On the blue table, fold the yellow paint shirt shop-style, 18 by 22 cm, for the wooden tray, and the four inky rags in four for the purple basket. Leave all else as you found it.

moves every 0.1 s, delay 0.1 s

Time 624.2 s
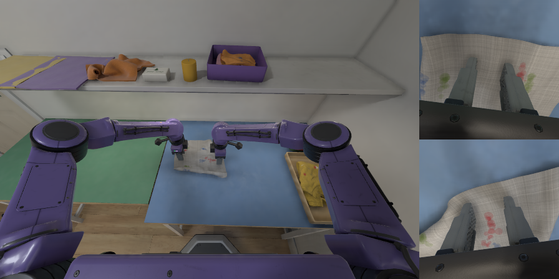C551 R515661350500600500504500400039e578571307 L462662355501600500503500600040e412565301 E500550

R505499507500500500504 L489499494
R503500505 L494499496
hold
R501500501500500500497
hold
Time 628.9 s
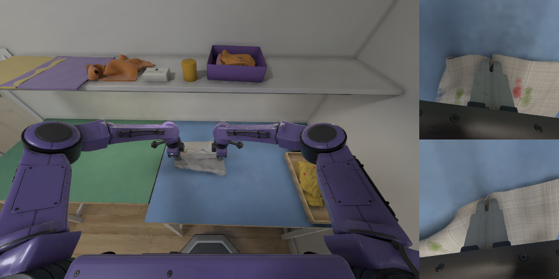C550 R516664353500600500504500400003e576573308 L459664353501600499503501600003e410566301 E500550

L500505500
hold
hold
L500504501
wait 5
L499505500
hold
L499504500
R500505501
hold
hold
R501504500 L500505501
hold
hold
hold
L499504500
hold
hold
R500505501
hold
R500504501
hold
L500505501
hold
hold
hold
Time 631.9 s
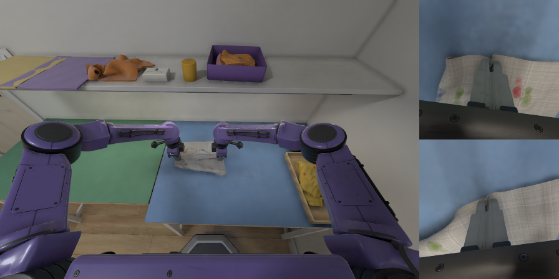C550 R516664353500600500504500400003e576573308 L459664353501600499503501600003e410566301 E500550

R501498500 L500499500500499501500
R501491500499501500500 L500492499501498501500
R502481499499502501500 L500482498501497501500
R502472497500503501500 L500472497501497500500
R503467494501503500500 L501467495502498500500
R503466492503502500500e513478495 L502466493503499500500
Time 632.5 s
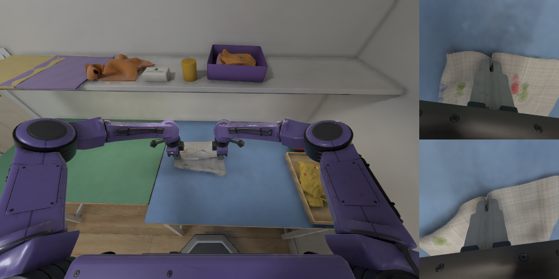C551 R517659352500600500502500400003e579567306 L459659351500600500500500600003e409560298 E500550

R504467491504502500500e516477493 L503467492504500500500
R504468490504501500500e517478492 L504468491504500500500
R505469488504501500500 L505468490505500500500e489482488
R506469486505501500500 L506469489505501500500
R508469487506501499500 L508469490506501500500
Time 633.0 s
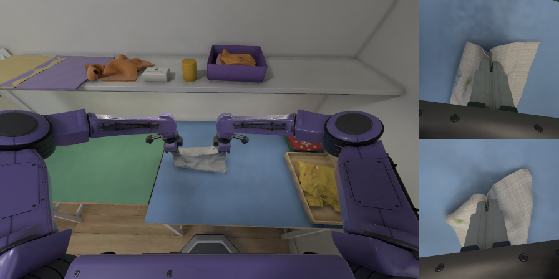C551 R519644347499600506499506400003e586558303 L461644348500600507500493600003e405552294 E500550

R509469488508501499500 L510469491508502500500
R511470489509502499500 L512470493509502500500
R513470489510502500500 L513470494511502500500
R515471489511502500500e523480482 L515471494512502500500
R518474491513502499500e525483480 L518473495513502500500e500484491
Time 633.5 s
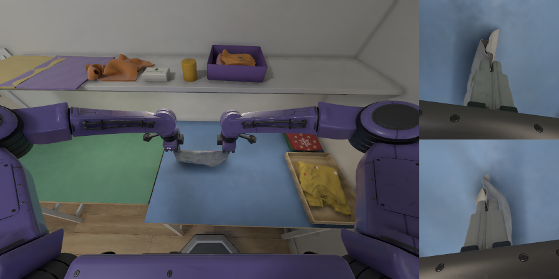C551 R523633343500598518497518402003e593548297 L465633345500598518502482598003e403544289 E500550

R523480494515502499500 L522480498515502499500
R526486498517503499500 L525486501517502499500
R528492501519503499500 L527492505519503499500
R528495502519503498500 L528495507519503499500
R524497503517503498500 L525497508517503499500
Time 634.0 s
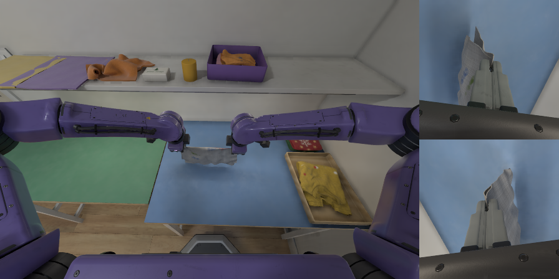C551 R532626342502592539494539408003e604544289 L474626345502592540505460592003e407539289 E500550

R519498502513502498500 L520498507513502499500
R511499502508501499500 L513499505509501499500
R505499501
hold
hold
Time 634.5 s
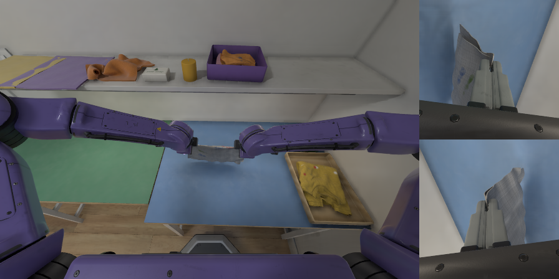C551 R538625343504585552493552415003e607544286 L480625347503585553507447585003e411537290 E500550

hold
hold
hold
hold
hold
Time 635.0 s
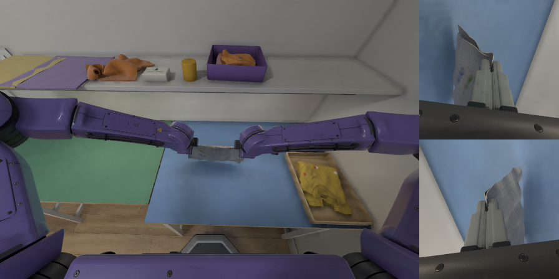C551 R538625343504585552493552415003e607544286 L481625347504585553506447584003e411537290 E500550

R500500500501500500500
hold
hold
hold
hold
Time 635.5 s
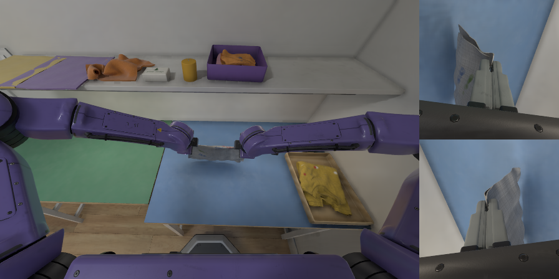C551 R538625343504585553493553415003e607544286 L481625347504585553506447584003e411537290 E500550

hold
R500498493497500500500 L499498493497500500500
R499496485494500501500e504499496 L499496485493500500500e494499496
R498494475489500501500e505497494 L498494475489501500500
R497494467486500501500e505495493 L498493467485501501500
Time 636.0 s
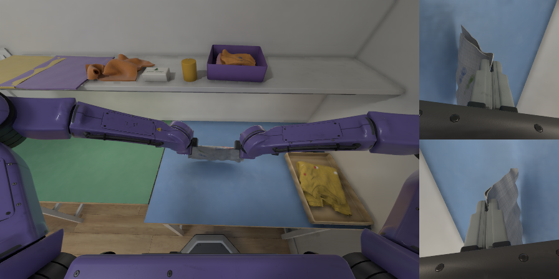C551 R538624339504588548493548413003e608543285 L480625344504588548506452587003e410537289 E500550

R496495462483500501500e504494493 L497494462483501501500
R496495460482500501500 L497495460482501502500
R496497458482500501500 L496497458481500502500
R496499458482501501500 L496499458481500502500
R496500458483501501500 L496500458482500501500
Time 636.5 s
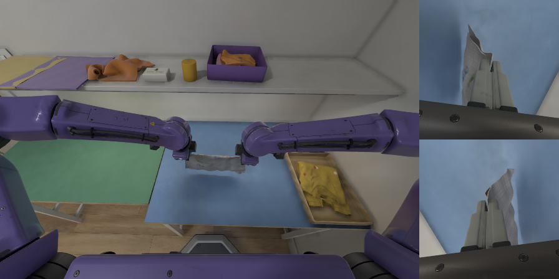C551 R537623325502596529492529405003e609541282 L479623330503596528508471596003e407535286 E500550

R496502458483500501500e503500497 L496501458483500501500e494501496
R496503458483500502500e504503498 L496503458484500502500e494502498
R497505459483500502500e504504499 L497505459484500502500
R498509466482500502500e501506503 L498509466482500502500
R498514475480500501500e498510509 L498514475480500502500
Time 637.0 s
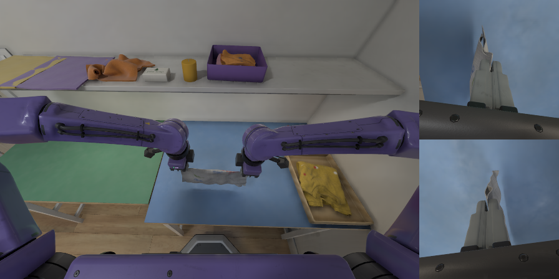C551 R535624309500600507492507401003e611541281 L478624313501600506508494599003e405535285 E500550

R499520490481500501500 L499521490480500502500
R500525504482500501500 L500525504482500501500
R502525516486500501500 L501525516485500501500
R502523524488500501500 L502523524488500501500
R503521527490500501500 L502521527490500501500
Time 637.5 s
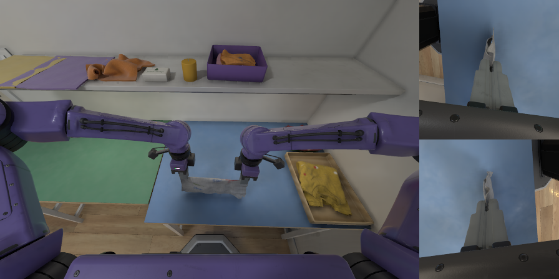C551 R535632307499598482492482402003e607547288 L478632312499598481508519598003e410543292 E500550

R502520528491500501500 L502520528491500501500
R502521528492500501500 L502521528492500500500
R502522528492500501500e487521517 L502522528492500500500
R503523527492500501500 L503523527492500500500
R503523526492500501500 L503523526492500501500
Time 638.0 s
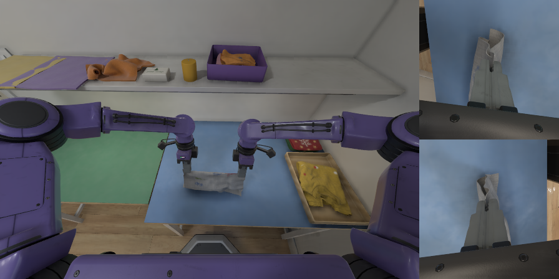C551 R536642319498595468492468405003e602555295 L479642324498595467508533594003e418552300 E500550

R502524526493500501500 L503524526493500501500
R502524526493500501500 L502524526493500501500
R502525526494500501500 L502525526494500500500e523532512
R502525526495500501500 L502525526495500500500e524534511
R502525525495500501500 L502526525495500501500
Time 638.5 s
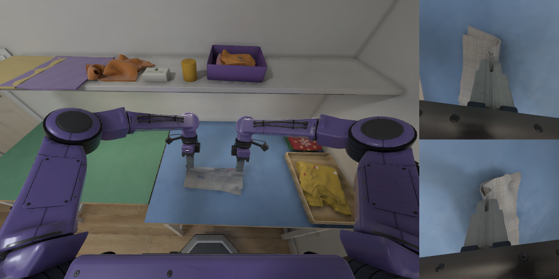C551 R537652330497591459493459409003e594564301 L480651335497591458508542590003e428564306 E500550

R502524524495501500500 L502525524496500501500
R502521520496500500500 L502521520497500501500
R502517515497500500500 L502516516498500500500
R501510509 L501510509
hold
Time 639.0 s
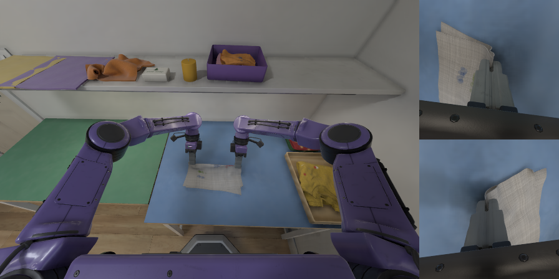C551 R538659337496589454493454412003e586572305 L480659342497588453507547588003e437574307 E500550

L500502502500500500500
L500500501
hold
hold
R500500500500500500537
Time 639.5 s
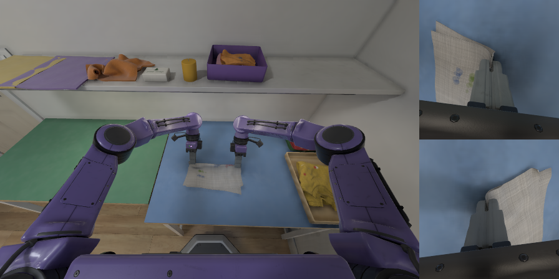C551 R538660338496589454493453412003e586572305 L480660343497588453507547588003e438575308 E500550

hold
hold
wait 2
R500499500
R500497503
R500494507
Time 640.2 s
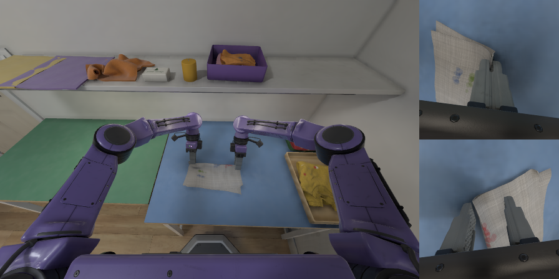C551 R538660338496588454493453412040e586572305 L480660343497588453507547588003e438575308 E500550

R501489508502500500500
R501484506506500500500
R501481499511500499500e520481492
R501481490515500499500
R500484482517500498500
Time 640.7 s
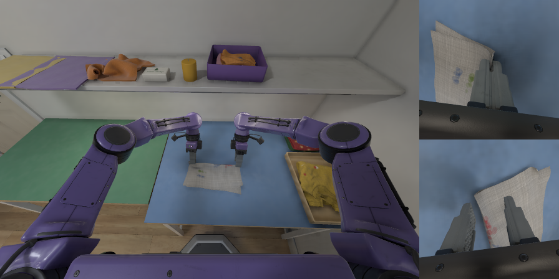C551 R538655340497592460492460409040e590567303 L480660343497588453507547588003e438575307 E500550

R500490477518500499500
R499495474518500499500
R499499473517499499500
R498502472516499499500
R498504471515499499500e516489487
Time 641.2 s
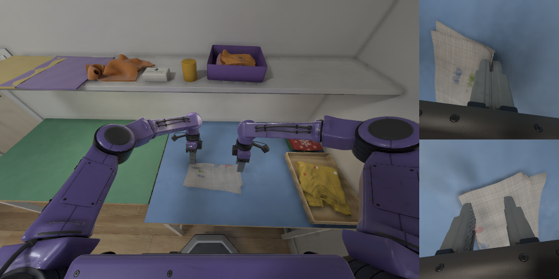C551 R538652331499599484492484402040e600558297 L480660343497588453507547588003e438575308 E500550

R498505473513499499500
R498505478510499500500
R499504486507499500500
R499503492
hold
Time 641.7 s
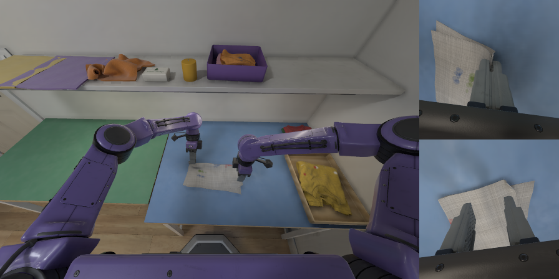C551 R538653322500600500493500400040e604555294 L480660343497588453507547588003e438575308 E500550

hold
hold
hold
R498503499
R496508498500499500500
R494514496499498500500
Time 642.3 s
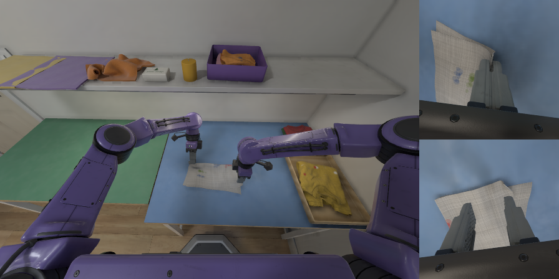C551 R537654321500600501494501400040e603555294 L480660343497588453507547588003e438575308 E500550

R493517495
R493516495499498500500
R494513496500498500500
hold
R498504499
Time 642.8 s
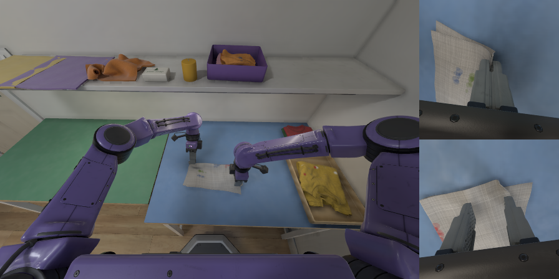C551 R535660320500600500497500400040e600558297 L480660343497588453507547588003e438575308 E500550

hold
hold
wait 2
R500502499
R500505499
R500507499
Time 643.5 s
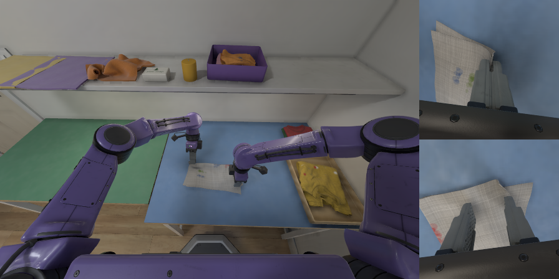C551 R534661320500600500497500400040e600558297 L480660343497588453507547588003e438575308 E500550

R499508500
R499508500e500507502
R499507500
hold
hold
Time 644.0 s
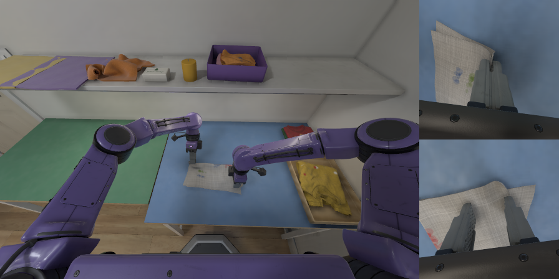C551 R534664320500600500497500400040e599561298 L480660343497588453507547588003e438575308 E500550

hold
R500501499500500500490
R500501500500500500490
R500502500500500500490
R500502500500500500490
R500503500500500500490
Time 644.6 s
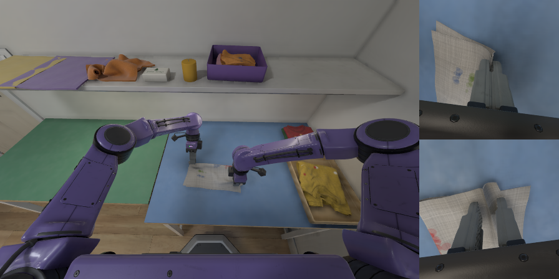C551 R534664320500600500497500400020e599561298 L480660343497588453507547588003e438575308 E500550

R500503500500500500490
R501502500500500500494 L500500500
R501503500500500500495
hold
hold
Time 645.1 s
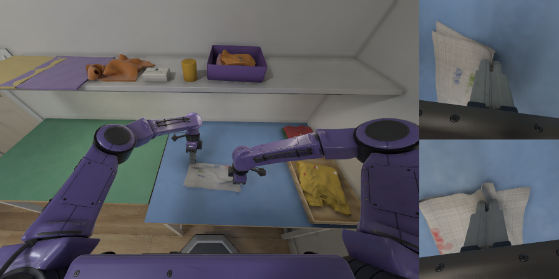C550 R534664320500600500497500400003e599561298 L480660343497588453507547588003e438575308 E500550

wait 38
R501504500
hold
R501503500
hold
hold
hold
hold
hold
R501502500
R500500500
R500497500
R499494500
R498493500500502500495
R496494499500503500500
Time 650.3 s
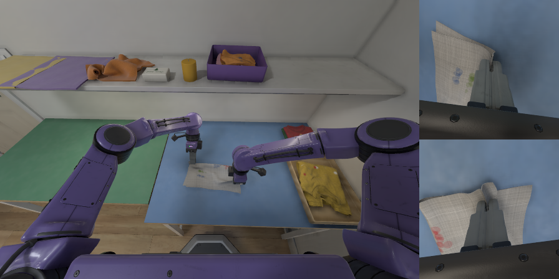C551 R534663319500600500496500400002e599560298 L480660343497588453507547588003e438575307 E500550

R495496499500504500500
R495498499500504500500
hold
hold
hold
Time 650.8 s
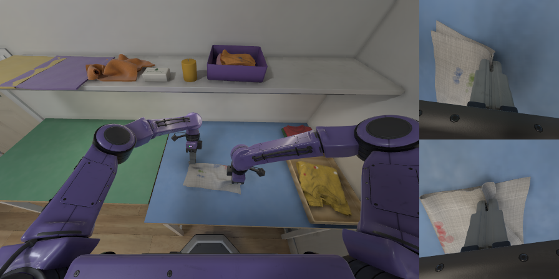C551 R532662319500600500492500400002e598559298 L480660343497588453507547588003e438575308 E500550

hold
R499498499500500500540 L500500500500500500537
R499497499500500500540
R499498498500500500532
R500500497 L500499501
R500503493 L500497503
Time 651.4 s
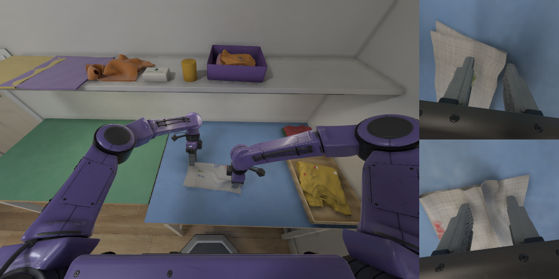C551 R532661319500600500492500400046e598558298 L480660343497588453507547588040e438575308 E500550

R499504489 L501494505
R498503485 L501490507501500500500
R498501482e502500499 L501487508502500500500
R498500479 L500484506506500500500
R498498478 L500482503509500499500
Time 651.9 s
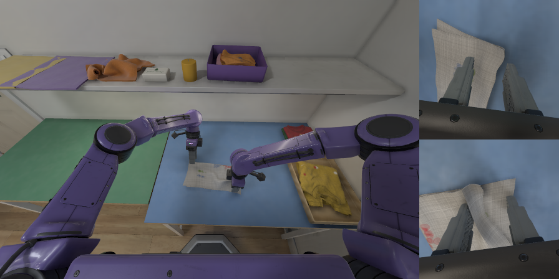C551 R531662313500600500492500400046e598558298 L481656346497589455507545589040e438573308 E500550

R498493478 L499482498513500499500
R498486480 L499482493516500499500
R499476485 L498484488517500498500e465466490
R499469489 L499486484515500498500
R500474494 L499490487511500498500
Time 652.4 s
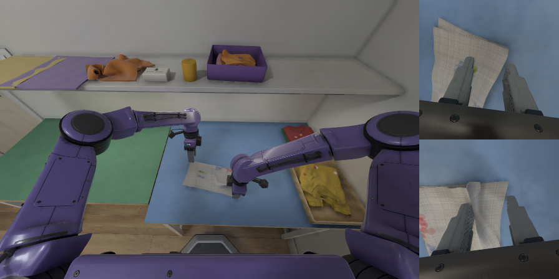C551 R531656306500600500492500400046e599553296 L480649343498597474508526596040e427560305 E500550

L500495492
hold
hold
L500500500
hold
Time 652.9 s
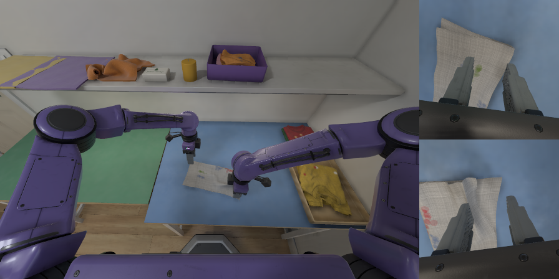C551 R531652305500600500492500400046e600551294 L480648341499598479508521598040e423557303 E500550

R500500502500500500495e502503500
R502500506499501500500e502504500
R504501511499502500500e502506500
R505502516499503500500e503504500
R506504519499504500500e503504500
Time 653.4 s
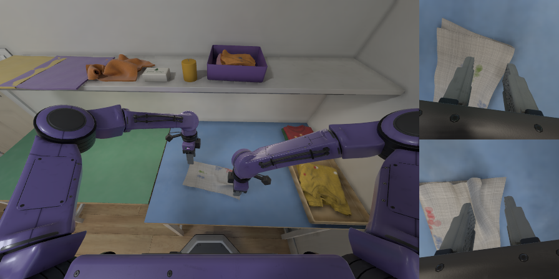C551 R532652308500600499490499400041e601552295 L480648341499598479508521598040e423557303 E500550

R507506521500505500500e502506501
R507509520500505500500e501508502
R506514517e499510504
R504516512e497512505
R502515507
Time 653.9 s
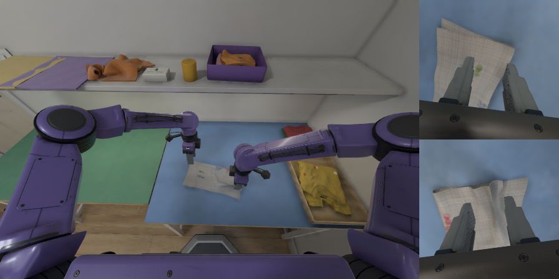C551 R534657315500600498485498401041e601555296 L480648341499598479508521598040e423557303 E500550

R501510504
hold
R500502501
hold
hold
hold
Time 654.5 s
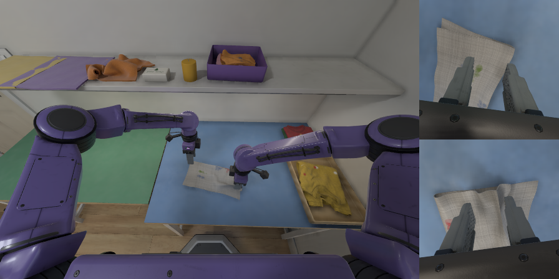C551 R534659316500600499485499401041e601557296 L480648341499598479508521598040e424557303 E500550

R500501500
R500504500
R500506500
R500507500
R500507499
R500507499
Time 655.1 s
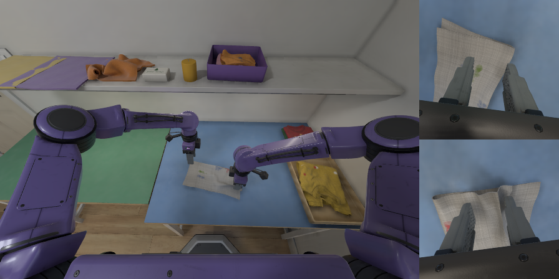C551 R534661316500600499485499401041e600558297 L480648341499598479508521598040e423557303 E500550

R500508499
R501508500
R501508500
R500506500
R500504500
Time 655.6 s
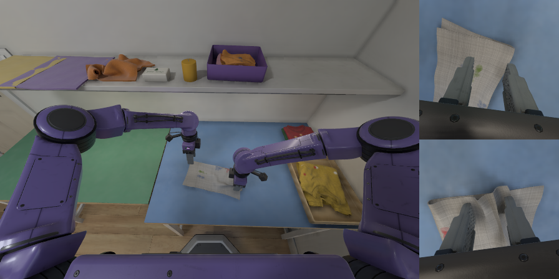C551 R534664316500600499485499401040e599559298 L480648341499598479508521598040e423557304 E500550

R500500500
hold
hold
hold
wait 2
R500501500
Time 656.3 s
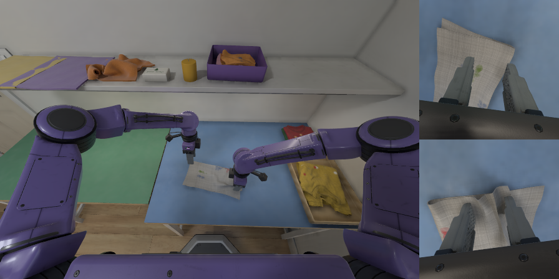C551 R534664316500600499485499401040e599559298 L480648341499598479508521598040e424557304 E500550

hold
hold
hold
R500501500500500500540
hold
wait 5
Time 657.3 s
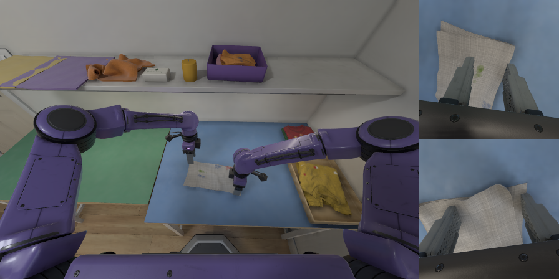C551 R534664316500600499485499401080e599559298 L480648341499598479508521598040e424557304 E500550

hold
R500494500500499500500 L500500498502499500520
R500486501500497500500 L500500496504497500500
R499476504500494500500 L501500489507494501500
R498470508500490500500 L502501482509491501500
R498472518500486500500 L503502474509488501500
R497476528500483500500e501498499 L504503468509487501500
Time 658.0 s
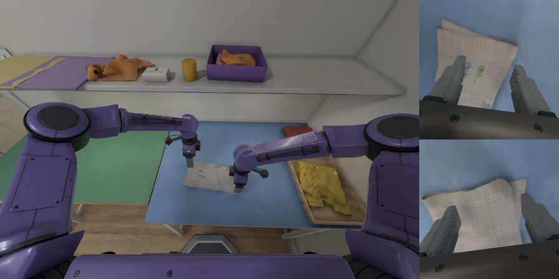C551 R534656319500600500494500400080e600555296 L481648336499599488499512599060e421552301 E500550

R496482536500482500500 L505503465508487500500
R496487539500482500500 L506504465508487500500e501480492
R494492534500480500500 L508503469506485500500
R492495528500479500500 L509503474505483500500
R490497521500478500500 L511502478503480500500
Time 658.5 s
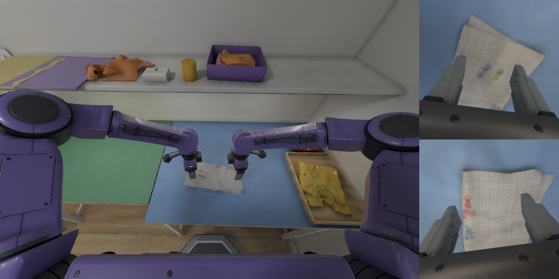C551 R532650332500600499521499402080e598557298 L483650323500600499479501598060e422543298 E500550

R489499517501478500500 L511502481501479500500
R488500515501478501500 L513502483500478500500
R487501513501478500500e490511507 L514501485500478500500e519491499
R486501512500478500500 L514501486500478500500
R485502511500479500500 L515501487500478500500
